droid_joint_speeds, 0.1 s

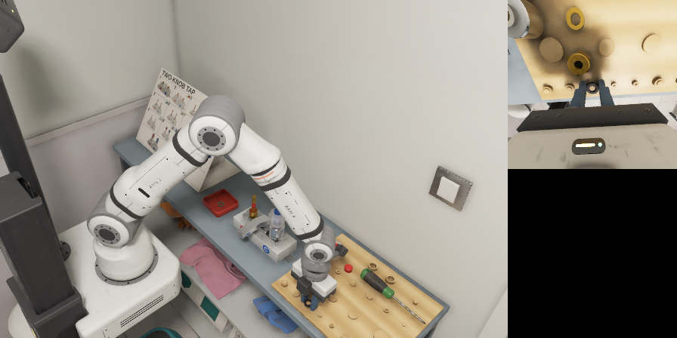R joints 53 35 112 0 34 -52, 358 -395 874, 0 1 -100, -2 -100 -1, 23. Torso joints 513. Base. Camera -249 -807 1873, 54 57 -62, 74 -68 2

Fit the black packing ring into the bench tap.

[-0.01, -0.07, 0.01, 0.00, 0.05, 0.01, 1.00, 0.000, 0.000, 0.000, 0.00]
